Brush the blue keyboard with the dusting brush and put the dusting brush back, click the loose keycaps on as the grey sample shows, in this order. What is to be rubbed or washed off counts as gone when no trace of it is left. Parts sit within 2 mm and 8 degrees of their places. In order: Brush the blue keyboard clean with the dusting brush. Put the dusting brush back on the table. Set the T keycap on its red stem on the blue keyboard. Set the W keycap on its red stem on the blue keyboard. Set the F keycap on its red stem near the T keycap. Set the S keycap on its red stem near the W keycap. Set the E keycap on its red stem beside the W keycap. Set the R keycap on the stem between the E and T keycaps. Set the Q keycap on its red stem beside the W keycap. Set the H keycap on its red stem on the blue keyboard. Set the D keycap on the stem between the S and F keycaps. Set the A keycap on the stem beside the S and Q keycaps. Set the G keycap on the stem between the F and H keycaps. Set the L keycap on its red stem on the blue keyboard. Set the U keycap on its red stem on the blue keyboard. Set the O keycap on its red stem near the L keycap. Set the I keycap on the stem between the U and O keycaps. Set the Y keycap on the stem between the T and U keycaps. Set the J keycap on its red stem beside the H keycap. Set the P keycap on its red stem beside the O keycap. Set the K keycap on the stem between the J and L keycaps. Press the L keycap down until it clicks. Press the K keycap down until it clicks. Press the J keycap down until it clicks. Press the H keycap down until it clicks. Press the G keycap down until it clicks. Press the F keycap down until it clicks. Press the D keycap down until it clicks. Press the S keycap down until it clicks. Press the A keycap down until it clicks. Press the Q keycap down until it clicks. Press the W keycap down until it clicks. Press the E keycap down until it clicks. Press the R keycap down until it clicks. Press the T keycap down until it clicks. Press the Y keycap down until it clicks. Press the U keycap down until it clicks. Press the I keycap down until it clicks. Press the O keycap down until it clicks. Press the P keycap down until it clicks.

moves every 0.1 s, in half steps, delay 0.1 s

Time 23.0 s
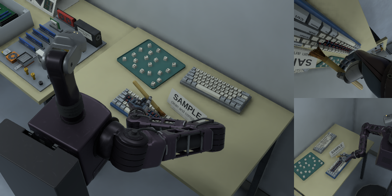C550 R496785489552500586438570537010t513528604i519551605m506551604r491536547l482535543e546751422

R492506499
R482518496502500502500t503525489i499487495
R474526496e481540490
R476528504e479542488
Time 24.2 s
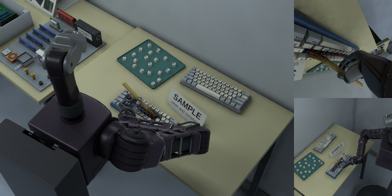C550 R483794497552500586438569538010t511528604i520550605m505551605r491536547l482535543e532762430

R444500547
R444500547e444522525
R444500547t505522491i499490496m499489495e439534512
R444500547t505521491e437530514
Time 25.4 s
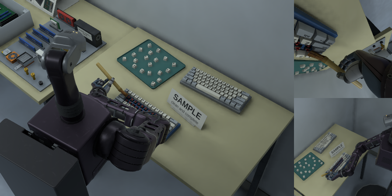C550 R456790522552500586438569538010t513528604i521550605m505551604r491536547l482535543e503768443

Ri497488495
Rt504526489i497487495m499487494
Rt504527487i498486494
Rt504528487i498486494
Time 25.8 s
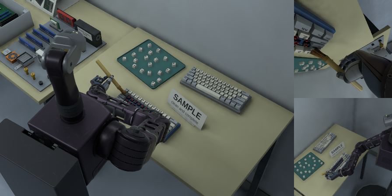C550 R456789522552500586438569537010t514528604i520551605m504550604r491536547l482535543e503768443

Rt504527487
R517496486t504526488i497487495m501488494
R545490462
R571488441
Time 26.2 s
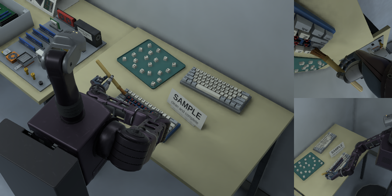C550 R458788520552500586438569537010t513528604i520551605m505550604r491536547l482535543e507768441

R580492432t503525489
R582496432
R580500432t502524490m499489495
R578500434e580490436
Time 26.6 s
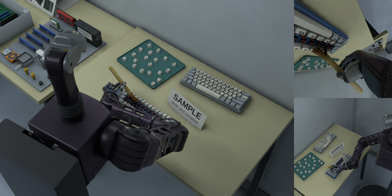C550 R473787507551500586437569537010t514528604i519551605m505550604r491536547l482535543e524769430

R578500434t502523490e578484432
R580502434i499487495e575480425
R580508432e570480415
R558514450
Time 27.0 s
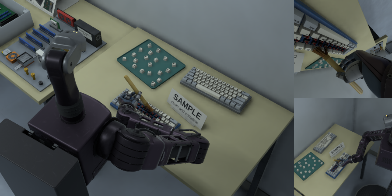C550 R487787496551500586437569537010t514528604i519551605m504550604r491536547l482535543e536766419

R522520480500500500500t501523490i498488495
R493526507
R481528516t501522491m500490495
R477522516
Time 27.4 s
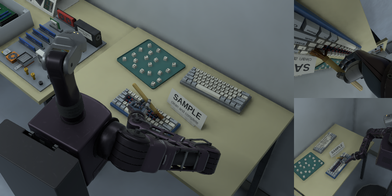C550 R494791490551500586437568537010t512528604i520550604m504551605r491536547l482535543e541765411

R469512517t506523490i498491496m500487493
R456504526
R445500537t509524490i498492497
R442500546t510525489
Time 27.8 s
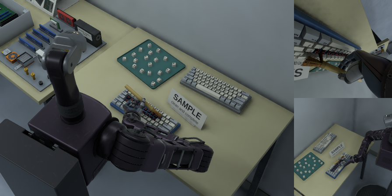C550 R489793494551500586437569537010t508527604i520548604m506552605r491536547l482535543e535769415

R440500548t508526488i498490496m498486493
R440500550
R440498550t505526488i498487495e445502553
R440498550t505527487e445498551
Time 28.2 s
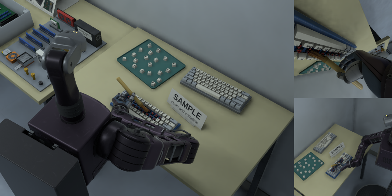C550 R476794504552500586438569537010t513528604i520550605m503550604r491536547l482535543e522771428

R440500548t505528487i497486494
R440500548
R440500548t505527487
R446498545
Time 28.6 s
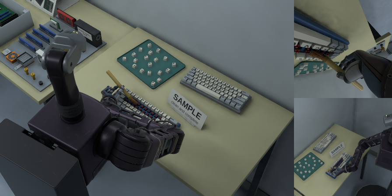C550 R466794513552500586438569537010t513528604i519550605m503550604r491536547l482535543e513771435

R458498540
R469490529
R481474516
R491470507
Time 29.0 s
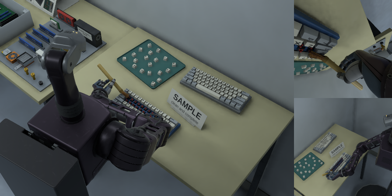C550 R457793521552500586438569537010t512528604i519550604m503550604r491536547l482535543e503770441

hold
R498494500t504527487
hold
hold
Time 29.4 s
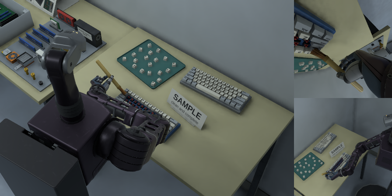C550 R456789522551500586437569537010t513528604i519550605m503550604r491536547l482535543e503769442

hold
hold
Rt503527487
R500500498
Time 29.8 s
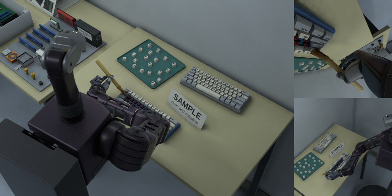C550 R456789522551500586437569537010t513528604i519550605m503550604r491536547l482535543e503769442

hold
hold
hold
R528492473
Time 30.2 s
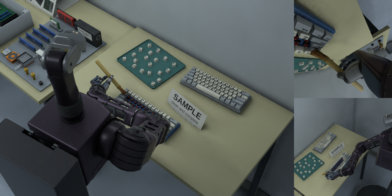C550 R456789522551500586437569537010t512528604i519550604m503550604r491536547l482535543e503769442

R557486448
R576488433e586502456
R576492431t502527487m502487493e584500450
R574498433e579498444
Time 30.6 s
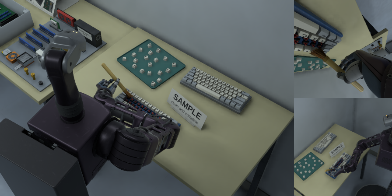C550 R467787512551501586437568537010t512528604i519550605m503550604r491536547l482535543e517769434

R574500433e576498437
R574500433t502526488m499488494e574494433
R574500431e572490429
R574504431t502525489i499487495m498489495e567486423
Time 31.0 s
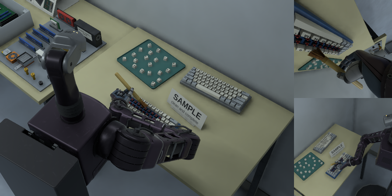C550 R482787499551501586437568537010t512528604i519550604m507550604r491536547l482535543e533768421

R566510438e557484424
R537518464i498488495m498488494
R503524494t504523490
R485528513t505522491i497490496
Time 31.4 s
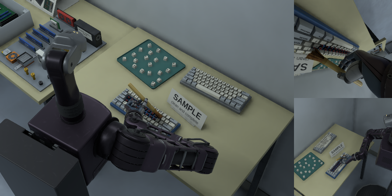C550 R492789489551500586437568537010t509528603i520549604m506552605r491536547l482535543e539767411

R481526516t508522491
R476516520
R468506527t507524490m499486493
R457500538
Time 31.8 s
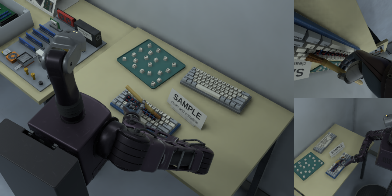C550 R488793492551500586437568537010t510528604i518549604m505551605r491536547l482535543e535770415

R448498543t507525489i499488495
R444498547
R444500547
R444500547e449502551
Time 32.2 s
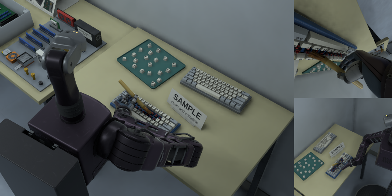C550 R479793501551500586438569537010t512528604i519550605m505551604r491536547l482535543e525772424

R444498547
R442498548
R444500547
R444500547
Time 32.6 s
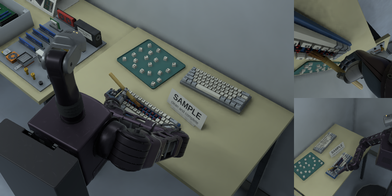C550 R469793509552500586438569537010t512527604i519550605m505550604r491536547l482535543e517772431

R448500545
R454500540
R463496536
R476482524
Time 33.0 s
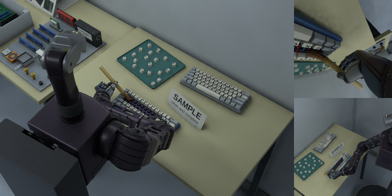C550 R458793519552500586438569537010t512527604i519550604m505550604r491536547l482535543e504771440

R487468513
R494474503
hold
hold
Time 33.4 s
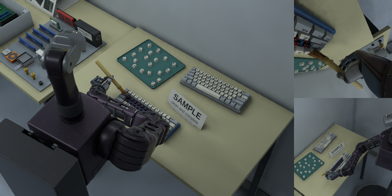C550 R456789522551500586437569537010t513527604i519550605m505550604r491536547l482535543e502769442

R500500500
hold
R517496486
R545488462t503525489m500489494
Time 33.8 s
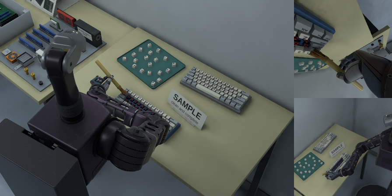C550 R456789522551500586437568537010t513527604i519550605m505550604r491536547l482535543e504769441

R571486441e581502462
R580490432e588500452
R582496432e585498444
R578500434e581498438
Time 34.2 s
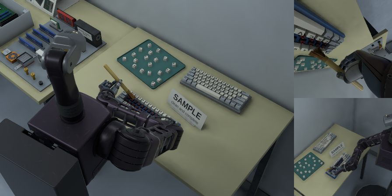C550 R469787510551501586437568537010t513527604i519550605m506550604r491536547l482535543e520769432

R578500434e578494432
R578500432e576488427
R580502432e573484421
R578508434e569480417
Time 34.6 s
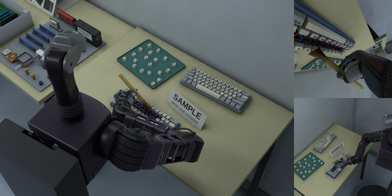C550 R483787499551501586437568537010t513527604i519550605m506550604r491536547l482535543e532768422

R558514450
R522520480
R492524505
R483528516
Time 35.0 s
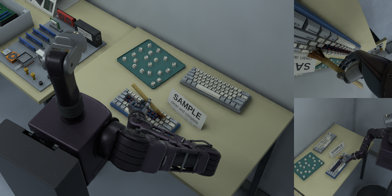C550 R494790489551500586437568537010t510528604i519549604m506551604r491536547l482535543e540766410

R477522516t507525489m498486494
R469512517
R456504526t511526489i499491496m499484492
R447502539
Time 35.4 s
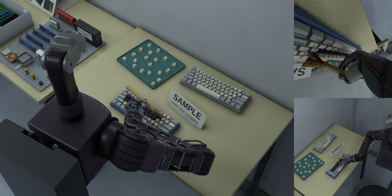C550 R490793493551500586437569537010t509528603i519549604m504552605r491536547l482535543e535770414

R442500548t508525489i498488495m500487493
R440498550
R440498548t505524489i498489495m497488494e447504553
R440498548e447502553
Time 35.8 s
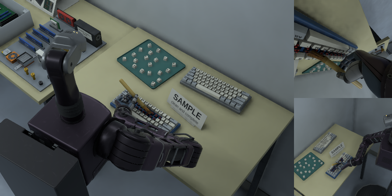C550 R479793502552500586437569537010t513527604i519550604m507550604r491536547l482535543e524772424

R440500548e444500549
R440500548t505527488i498487495m500487494
R440500548t505529486i498486494m500486493
R442500548i498485494
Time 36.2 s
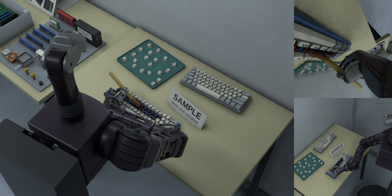C550 R467793511552500586438569537010t513528604i519550604m505550604r491536547l482535543e513772434

R448500545i498486494
R456498540t505528487
R469490529
R481474516
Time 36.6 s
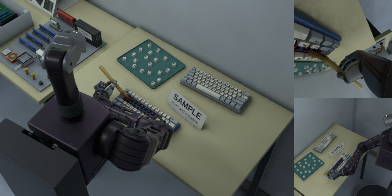C550 R458793520552500586438569537010t512528604i519550604m504550604r491536547l482535543e503771440

R491470507t505527488i498487495m501487493
R496480502
hold
Rt504525489i498488495m498488494
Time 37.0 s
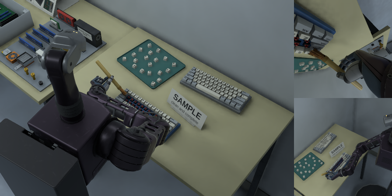C550 R456789522551500586437569537010t513528604i519550604m507550604r491536547l482535543e502769441

Rt503524490m497489495
R500498498t503523490i499489496m497490495
R503492492494496503500
R509482485485490507500
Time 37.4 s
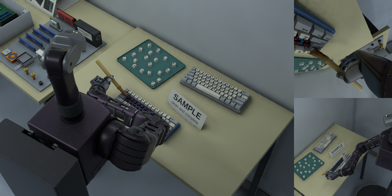C550 R456789521551501586437569537010t513528604i520550605m505550604r491536547l482535543e503769441

R519472470465478517500t503524490m500489494
R528464455448468525500
R537470440432458528500
R540482436422452527500e601416505
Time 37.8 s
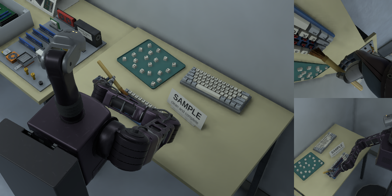C550 R459785516539523589427567514010t514528604i520550605m506550604r491536547l482535543e513765441

R540498434417450520500t502523490m498490495e585400512
R538508438415452514500e558400521
R535514443416454506500e527402532
R531514447420458501500e502410540
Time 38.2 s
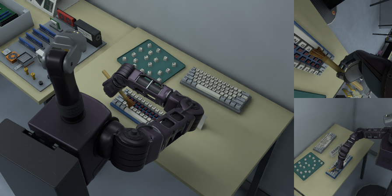C550 R467786501502576565425545451010t514528604i520550605m506550604r491536547l482535543e531743444

R522510460438466500500e485432538
R516506472458476498500e481458528
R507504485478488498500t503524490i497488495m499489495e485482515
Re493494507
